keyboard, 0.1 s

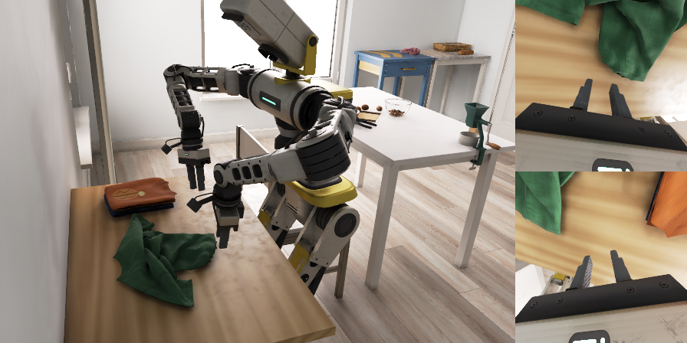R -171 608 1243, 12 97 -21, -67 24 70, 34. L -73 624 970, -10 98 18, -24 -20 95, 32. Base. Camera 710, 1 41 91, 100 -3 0

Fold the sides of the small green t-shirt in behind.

L> a3 f1 s1
